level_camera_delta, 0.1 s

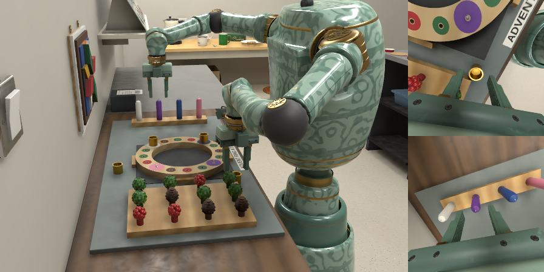R -178 420 1530, 0 100 0, 100 0 7, 48. L 91 493 1031, 0 100 0, 96 0 28, 48. Base. Camera 557, 0 36 93, 100 0 0

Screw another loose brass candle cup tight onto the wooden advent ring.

R500500500500500500500 L500504500500500500500 B500500500
